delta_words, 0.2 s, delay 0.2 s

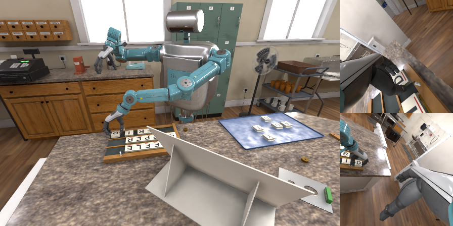R -390 228 983, 0 100 0, -58 0 -82, 96, tips 15 -12 123, 21 106 124, 4 106 125. L -300 498 699, 1 100 -8, 99 0 16, 39, tips 15 -19 124, 21 -74 126, 4 -74 125. Base. Camera 542, 0 48 88, 100 1 0

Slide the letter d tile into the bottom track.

R right 0 L right 24 down 5 away 1 tipaway 5 tipleft 1 close 15t503488498i499507499m500504499 B500500500
